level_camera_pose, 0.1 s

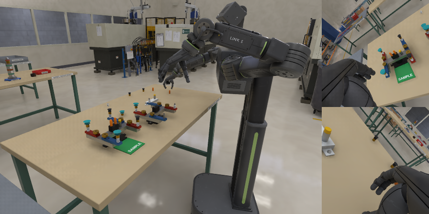R 66 452 1647, -1 100 0, -97 -1 23, 39, tips 12 13 105, 20 65 105, 5 65 105, -8 34 55, -18 32 50. L 52 171 737, 0 100 0, 98 0 -20, 81, tips 13 10 103, 18 -89 104, 3 -89 105, -11 -90 102, -24 -88 86. Base. Camera 521, 0 36 93, 100 0 0
R517613662499600500403499523039t500500500i500500500m500500500r500500500l500500500 L513543434500600500598500480081t500500500i500500500m500500500r500500500l500500500 B500500500

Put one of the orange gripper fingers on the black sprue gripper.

R519614673499600501402498521039i499500501
